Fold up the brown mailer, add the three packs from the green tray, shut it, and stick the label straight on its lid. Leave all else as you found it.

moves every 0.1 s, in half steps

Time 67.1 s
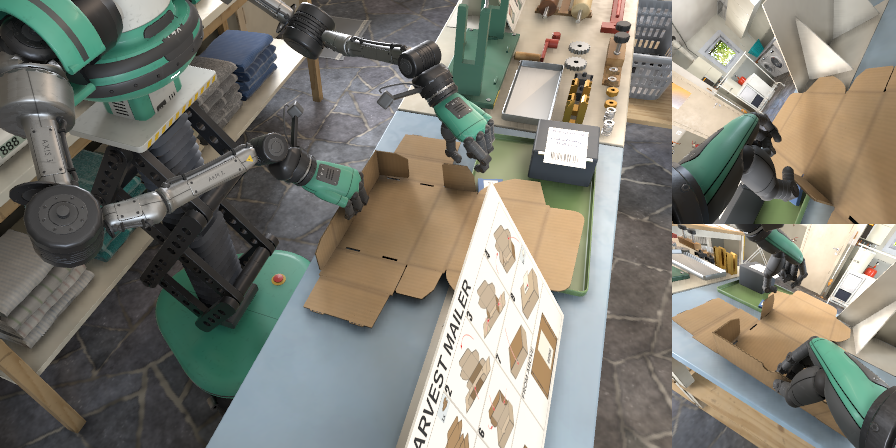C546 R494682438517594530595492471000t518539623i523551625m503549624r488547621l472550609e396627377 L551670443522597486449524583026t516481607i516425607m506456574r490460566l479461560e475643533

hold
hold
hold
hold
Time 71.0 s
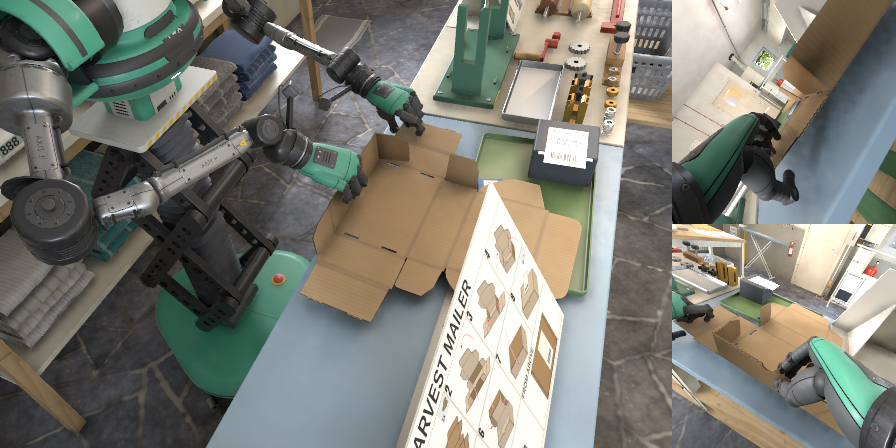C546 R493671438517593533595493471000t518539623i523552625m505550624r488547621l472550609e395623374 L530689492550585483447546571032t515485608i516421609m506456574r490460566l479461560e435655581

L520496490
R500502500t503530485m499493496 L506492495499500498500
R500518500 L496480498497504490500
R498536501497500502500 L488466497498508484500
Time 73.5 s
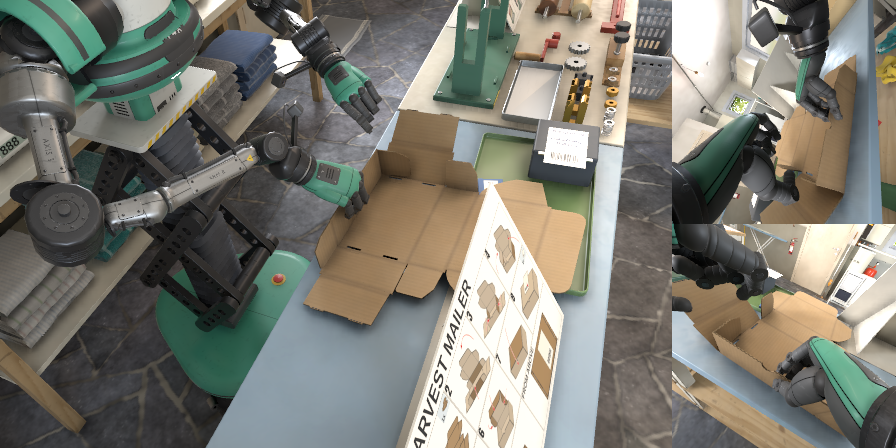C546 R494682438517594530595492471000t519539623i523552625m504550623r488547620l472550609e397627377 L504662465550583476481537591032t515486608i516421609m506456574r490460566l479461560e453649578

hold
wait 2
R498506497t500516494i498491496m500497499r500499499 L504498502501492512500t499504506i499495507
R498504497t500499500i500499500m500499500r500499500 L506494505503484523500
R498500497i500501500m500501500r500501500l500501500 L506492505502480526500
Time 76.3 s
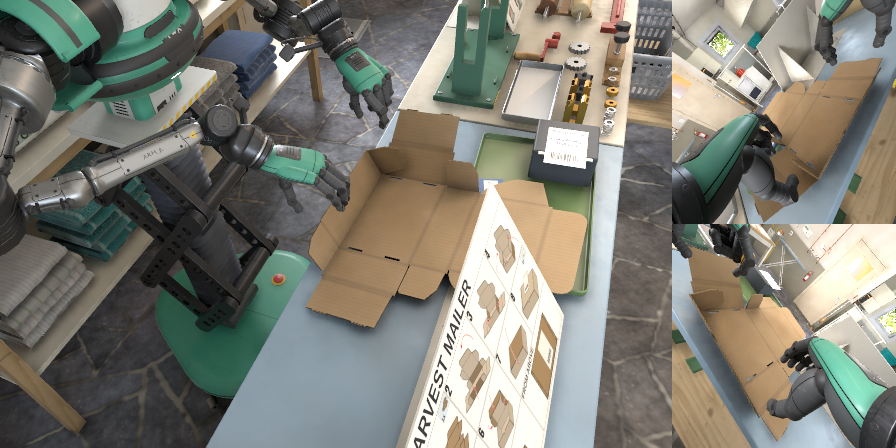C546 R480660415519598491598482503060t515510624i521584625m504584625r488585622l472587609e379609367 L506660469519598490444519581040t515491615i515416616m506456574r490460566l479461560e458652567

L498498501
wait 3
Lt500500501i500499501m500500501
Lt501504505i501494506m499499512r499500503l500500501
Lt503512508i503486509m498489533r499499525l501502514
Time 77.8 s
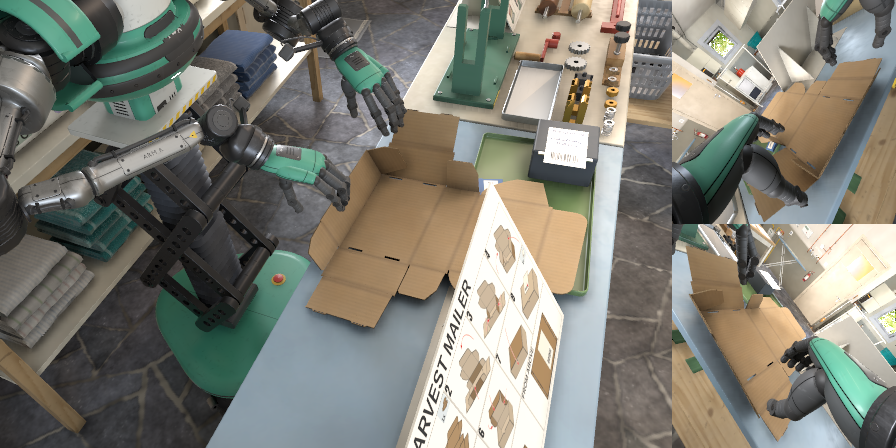C546 R480661415519598491598482503060t515509624i521584625m504584625r488585622l472587609e379609367 L506659469519598490444519581096t515512623i521399626m504394625r488394622l472398603e458652567

Rt500487501i496514501m500468479r500473488l503482500
Rt500482499i495517499m501462461r502457465l506460486
Rt501484498i496514497m502474457r502465450l506455462
Rm502490471r502484459l503473454
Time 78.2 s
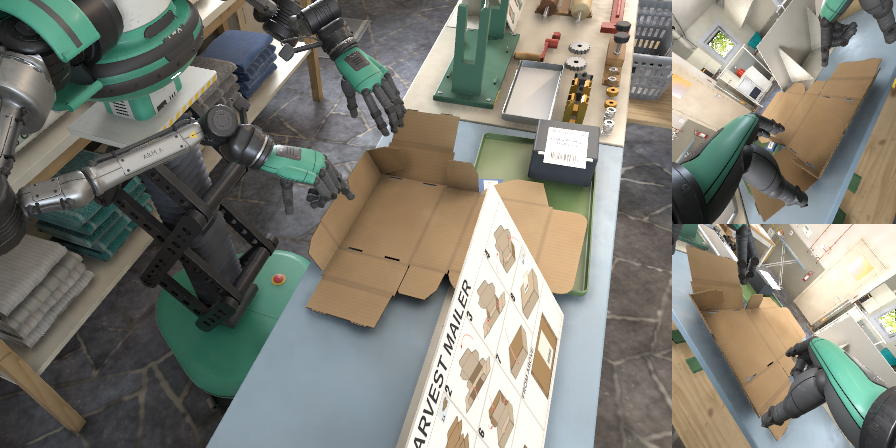C546 R480660415519598491598482503070t515490624i516604624m506544582r490540579l478540584e379609367 L506659469519598490444519581096t515512623i521399626m504394625r488393622l472398603e458652567

Ri499503499m501499489l501493466
Rm500500496l500500487
Rm500500498r500500498l501500496
R497500500500498500500t500506502i500498501l501500498 L499500498500498500500t500492502i500499500m500502500r500502500l500503502
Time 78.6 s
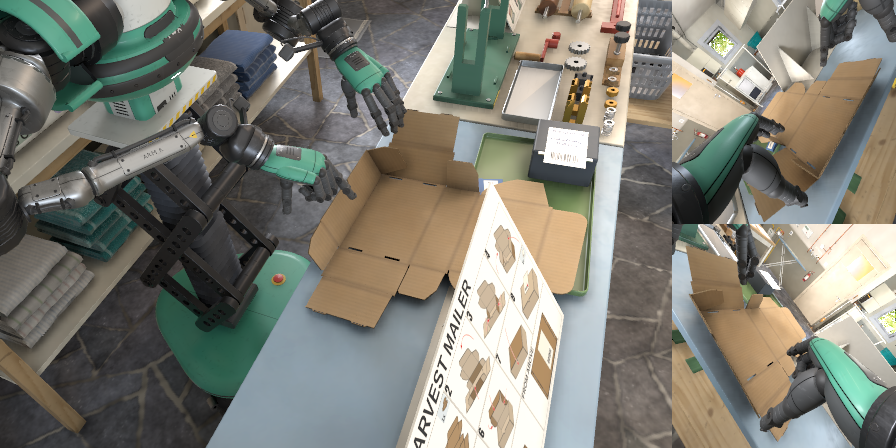C546 R480661415519598491598482503072t515488623i515605624m506544575r490540567l479538561e379609367 L506659469519598490444519581096t515512623i521399626m504394625r488393622l472398603e458652567

R471510495502490506500t500512501i500493501 L488510491491492504500t500486502i500505500m500508500r500508500l500507504
R440520488504480515500t500514501i500489501l500501499 L477520483482486509500t500483501i500509500m500512500r500512500l500510505
R424524482506474518500i500493501 L469524479478482511500t500488500i500510499m500512500r500511500l500510504
R422522484508474517500t500503499i500494500 L469526479477480513500t500490500i500509500m500512500r500512500l500511502
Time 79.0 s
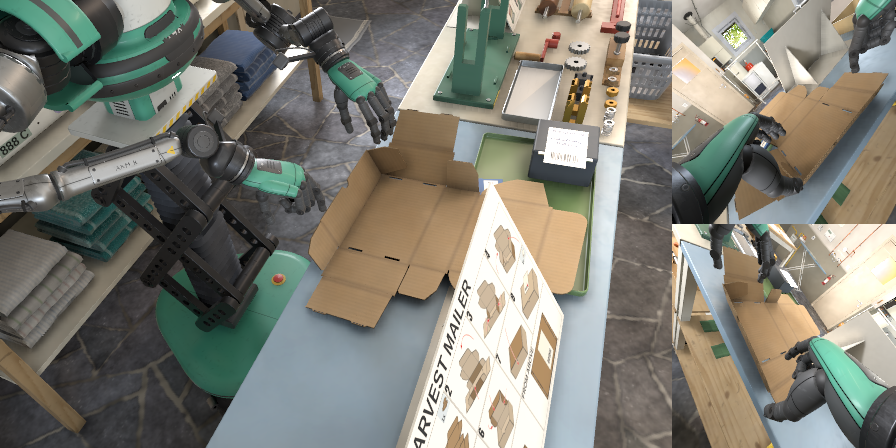C546 R469664413511599495598490515053t516502625i515595625m506544574r490540566l479539560e369605367 L502663465514597481436524573074t515495624i521408626m504405625r488404622l472408608e452656566

R422524484506474518500t499503500i500495501 L470526477476480511500t500488500i500510500m500512500r500512500l500511501
R428524487506474518500t500511501i500486501m500500498r500500498l500500498 L470528477476482511500t500487500i500512500m500512500r500512500l500512500
R454514492506484511500t499500500i500498500m500500499r501500500l501500500 L470530477476482511500t500495500i500510500m500512500r500512500l500505500
R483504498504494505500t500506500i500495500m500500499r500500499l500500499 L473532478477482513500t500498500m500510500r500510500l500505500
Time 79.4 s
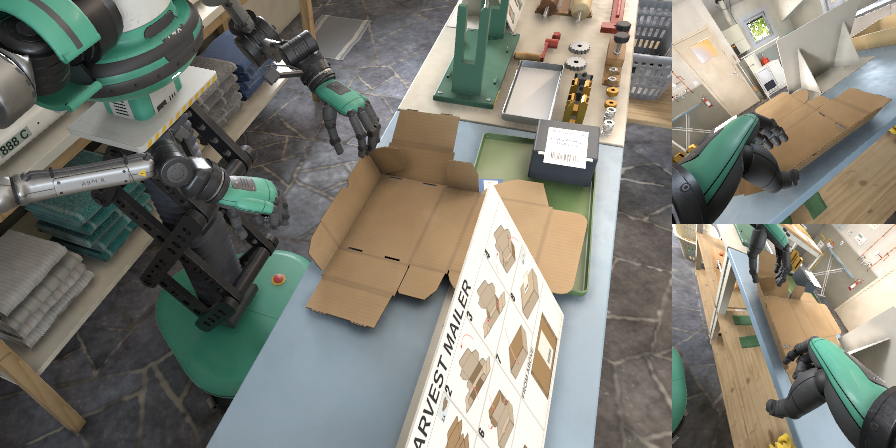C546 R454669411501600500595499531043t515507625i515587626m506544573r490540565l479539559e357600369 L494670459509593463422530556046t515483625i521422626m504422626r488421622l472422609e439662564

Rt500495499i500505499m500500501r500500501l500500501 L487538480483486508500t500498500i500505500m500505500r500505500
R502500499 L505546484491492504500i500504500m500503500r500503500
Rt500495500 L516548485t500501500i500502500m500501500
L519544488t500494499i500504499m500503499
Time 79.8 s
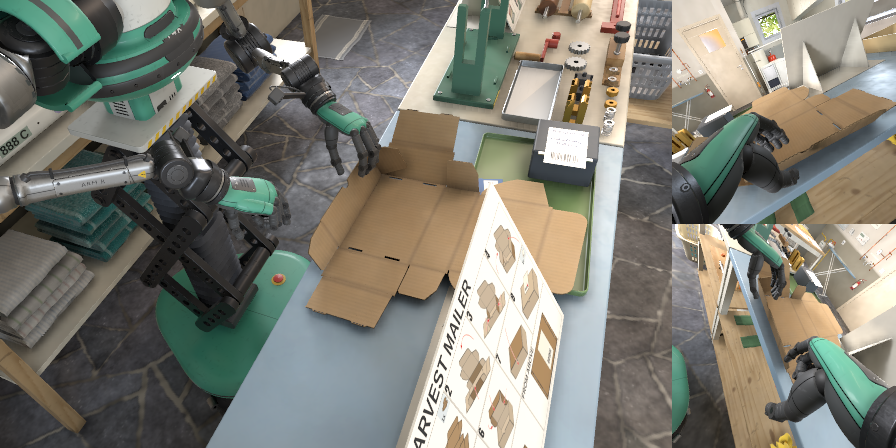C546 R454669410500600500595500532048t515504624i515590625m506544574r490540566l478539560e357600369 L494679455508590458419530550040t515481625i521426626m504426625r488425622l472424609e432664562

L511526494t500499500i500501500m500501500
Lt500496500i500503500m500501500
L500500500t500501500i500499500m500499500
hold
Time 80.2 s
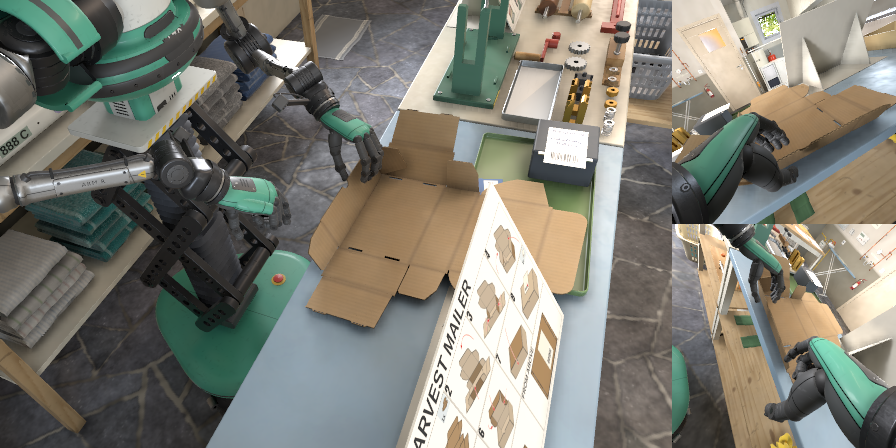C546 R454669410500600500595500532049t515503624i515590625m506544574r490540566l478539560e357600369 L496682455508590458419530550036t515479624i521428625m504427625r488426622l472424609e432665561

Lt500498500i500503500m500502500r500503500l500502500
Lt500496500i500505500m500504500r500505500l500505500
Lm500504500r500505500l500505500
Lt499496500i500505500m500505500r500505500l500505500
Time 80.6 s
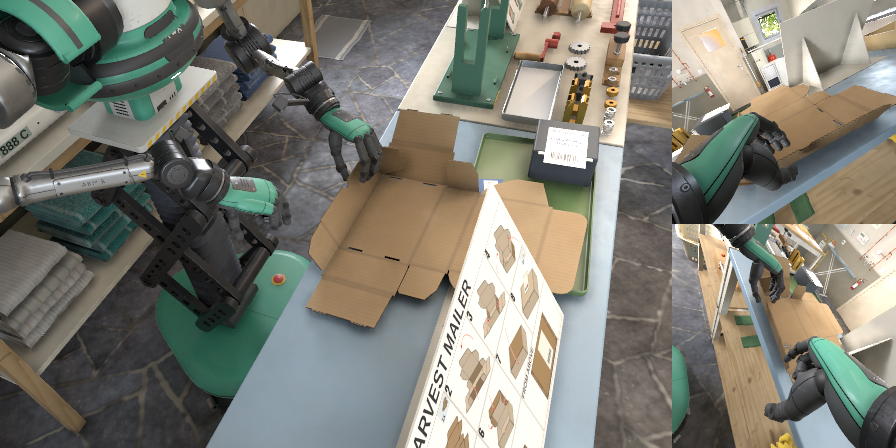C546 R454669410500600500595500532049t515503624i515590625m506544574r490540566l478539560e357600369 L496682455508590458419531550029t516476624i521432625m504431625r488431622l472429609e432665561

Lt499496500i500505500m500505500r500505500l500505500
Lt500496500i500505500m500505500r500505500l500505500
Lt500496500i500505500m500505500r500505500l500505500
Lt500496500i500505500m500505500r500505500l501505500
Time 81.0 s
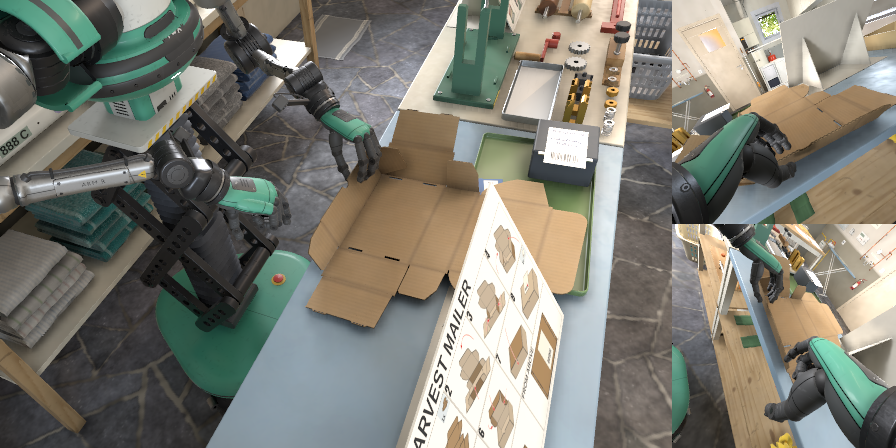C546 R454669410500600500595500532049t515503624i515590625m506544574r490540566l478539560e357600369 L496682455508590458419531550020t515472624i521438625m504436625r488436622l472434609e432665561

Lt500496500i500505500m500505500r499505500l501505500
Lt500496500i500505500m500505500r500505500l500505500
Lt500496500i500505500m500505500r500505500l500505500
Lt500496500i500506500m500505500r500506500l500505500
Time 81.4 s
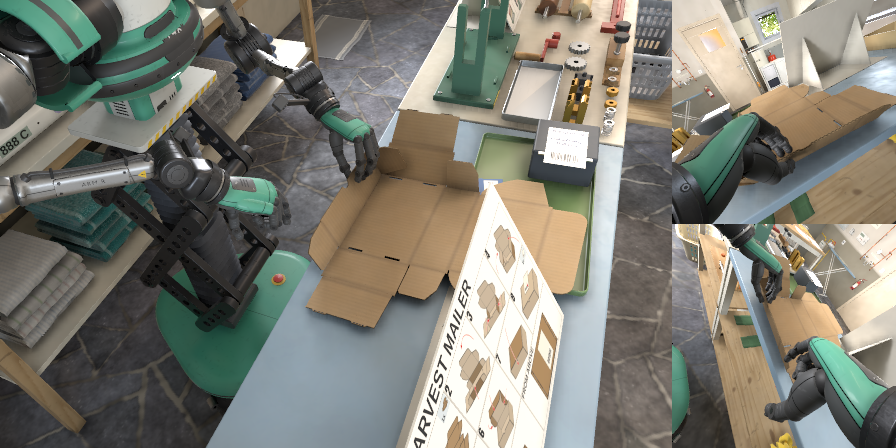C546 R454669410500600500595500532049t515503624i515590625m506544574r490540566l478539560e357600369 L496682455508590458419531550007t515466624i521445626m504443625r488443622l472441609e432665561

Lt500496500i500506500m500505500r500506500l500505500
Lt500495500m500505500r500505500l500505500
Lt500497499i500503499m500500499r500505500l500506500
Lt501485494i500508496m500502498r500504500
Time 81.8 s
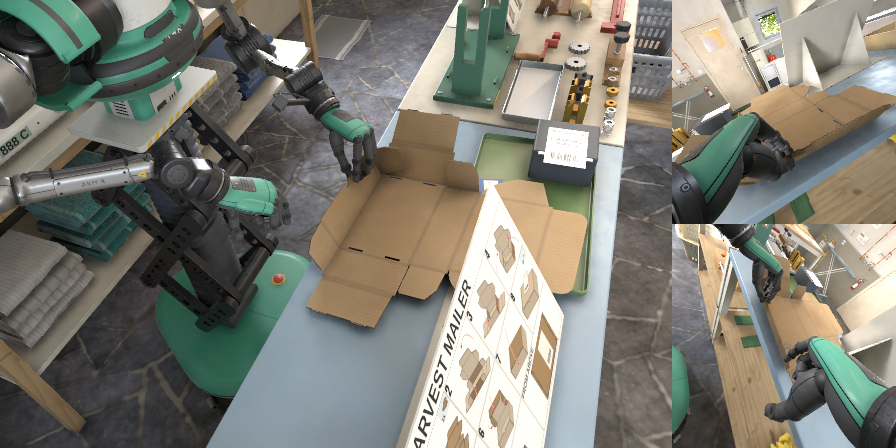C546 R454669410500600500595500532049t515503624i515590625m506544574r490540566l478539560e357600369 L496682455508590458419531550001t515464625i521448626m504447625r487449622l472448609e432665561

Lt503473487i499515492m500505496
Lt504466482i498519490m500508496r501506497
Lt504468484r501507496
L498498501i497520490r501507496l500501500
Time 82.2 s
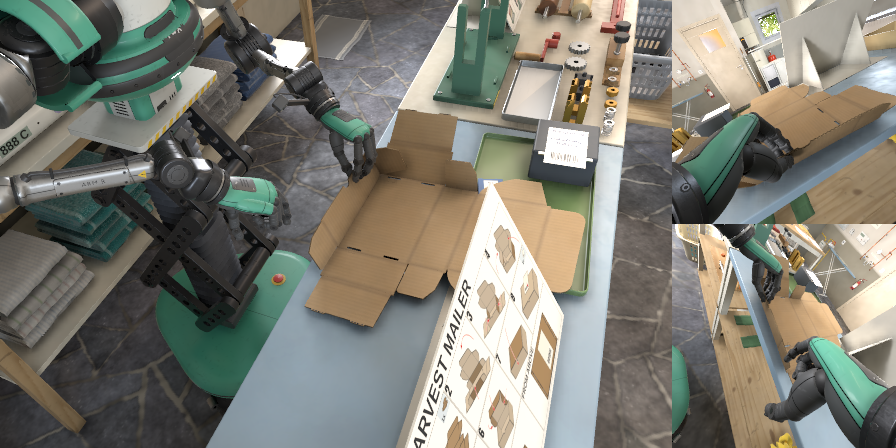C546 R454669410500600500595500532049t515503624i515590625m506544574r490540566l478539560e357600369 L496682455509590458419531550000t516461623i522449625m504449623r487451622l472450609e432665561

L495496504r501506497
L489494508
L486498511
L487504512
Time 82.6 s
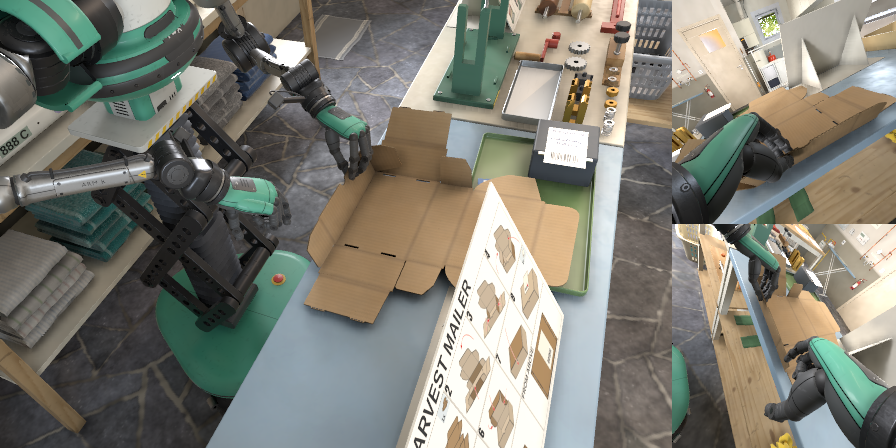C546 R454669410500600500595500532049t515503624i515590625m506544574r490540566l478539560e357600369 L494682456508590458419531550000t516461623i521448625m504449623r487451622l472451609e431664563

L492504509
L497502502
hold
hold
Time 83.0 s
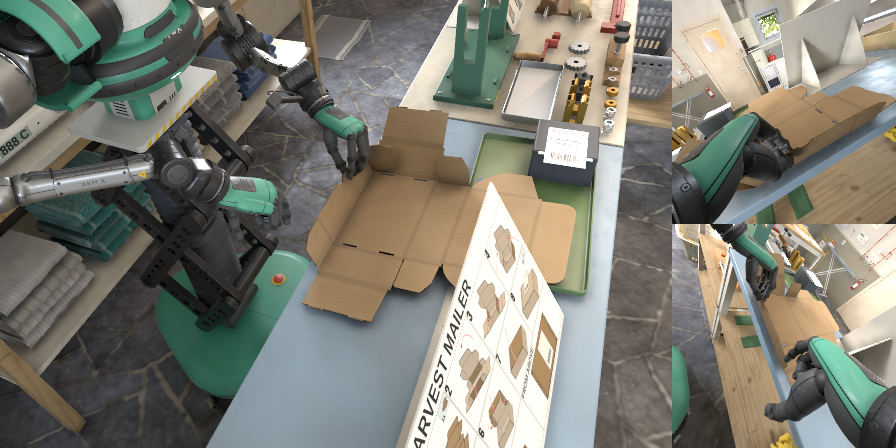C546 R454669410500600500595500532049t515503624i515590625m506544574r490540566l478539560e357600369 L493682457508590458419531550000t516461623i521448625m504449623r487451622l472451609e430664564

R510530497500498500500 L501504502503496508500
R522560496500496500500 L507508502506492515500
R528572494500494500500 L514508499510494520500
R528566494499494498500 L519506495511498522500
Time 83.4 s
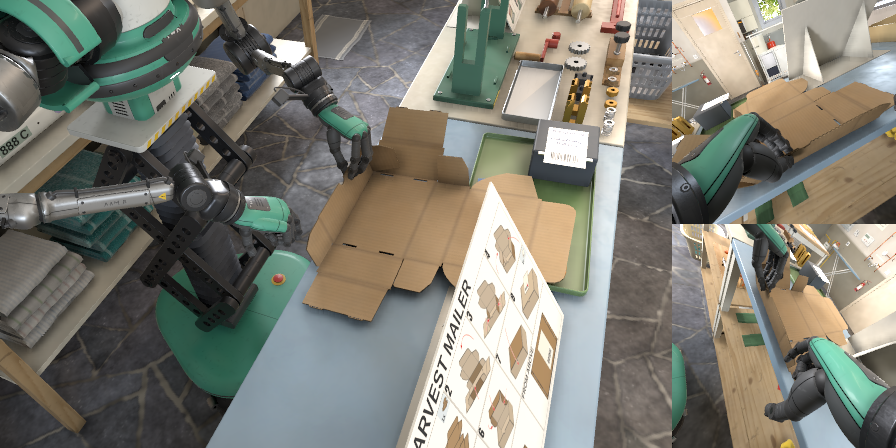C546 R459681409500600500594500535049t515503624i515590625m506544574r490540566l478539560e363604368 L494682457500593462414520548000t516461623i521449625m504449623r487451622l472451609e432665560

R518540497 L522506493511498522500
R507512500 L521508494510498520500
R502500499 L513508498507500512500
hold
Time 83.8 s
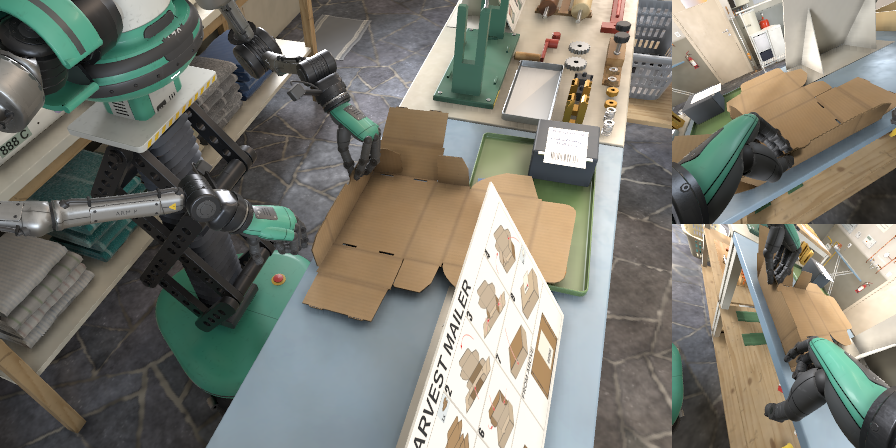C546 R460685409500600500593500536049t515503624i515590625m506544574r490540566l478539560e366607368 L497681456490594467413508549000t516461623i521449625m504449623r487451621l472451609e439664555

L504510502
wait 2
Lt502469484r502506497
R503500500
R504500499
